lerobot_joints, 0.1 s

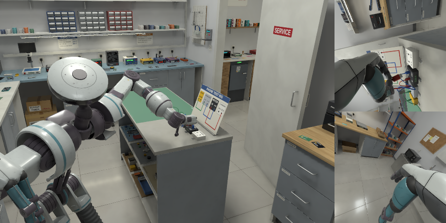R joints 7 82 77 117 97 -112 21, 386 -557 1402, 0 0 -100, 100 0 0, 119, tips 21 -14 152, 30 130 154, 6 130 155. L joints 84 110 -86 128 12 -94 43, 336 800 1058, -48 80 -37, -85 -53 -4, 0, tips 24 -47 134, 28 -65 136, 8 -56 79. Torso joints 475. Base. Camera 878 -835 1825, -36 85 -38, 92 39 0
{"right_j1.pos": 7.3, "right_j2.pos": 82.4, "right_j3.pos": 76.5, "right_j4.pos": 116.6, "right_j5.pos": 96.6, "right_j6.pos": -112.4, "right_j7.pos": 20.9, "right_grip.pos": 100, "right_thumb_x.pos": 21.3, "right_thumb_y.pos": -13.6, "right_thumb_z.pos": 151.9, "right_index_x.pos": 29.9, "right_index_y.pos": 129.6, "right_index_z.pos": 153.6, "right_middle_x.pos": 5.7, "right_middle_y.pos": 130.2, "right_middle_z.pos": 154.5, "left_j1.pos": 84.1, "left_j2.pos": 109.7, "left_j3.pos": -85.9, "left_j4.pos": 128.1, "left_j5.pos": 12.2, "left_j6.pos": -94.5, "left_j7.pos": 42.7, "left_grip.pos": 0, "left_thumb_x.pos": 24.0, "left_thumb_y.pos": -46.8, "left_thumb_z.pos": 133.8, "left_index_x.pos": 27.7, "left_index_y.pos": -64.6, "left_index_z.pos": 136.0, "left_middle_x.pos": 8.4, "left_middle_y.pos": -55.9, "left_middle_z.pos": 78.7, "t1.pos": 474.9, "forward.pos": 0.0, "left.pos": 0.0, "turn_left.pos": 0.0}

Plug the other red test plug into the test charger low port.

{"right_j1.pos": 7.3, "right_j2.pos": 82.3, "right_j3.pos": 76.5, "right_j4.pos": 116.6, "right_j5.pos": 96.6, "right_j6.pos": -112.4, "right_j7.pos": 21.0, "right_grip.pos": 100, "right_thumb_x.pos": 21.2, "right_thumb_y.pos": -13.5, "right_thumb_z.pos": 151.9, "right_index_x.pos": 30.0, "right_index_y.pos": 129.5, "right_index_z.pos": 153.6, "right_middle_x.pos": 5.7, "right_middle_y.pos": 130.2, "right_middle_z.pos": 154.5, "left_j1.pos": 83.0, "left_j2.pos": 98.4, "left_j3.pos": -82.2, "left_j4.pos": 117.1, "left_j5.pos": 11.7, "left_j6.pos": -108.7, "left_j7.pos": 37.2, "left_grip.pos": 0, "left_thumb_x.pos": 25.9, "left_thumb_y.pos": -58.0, "left_thumb_z.pos": 127.7, "left_index_x.pos": 30.5, "left_index_y.pos": -52.9, "left_index_z.pos": 128.7, "left_middle_x.pos": 8.4, "left_middle_y.pos": -56.0, "left_middle_z.pos": 78.8, "t1.pos": 474.9, "forward.pos": -0.1, "left.pos": 0.1, "turn_left.pos": 0.0}
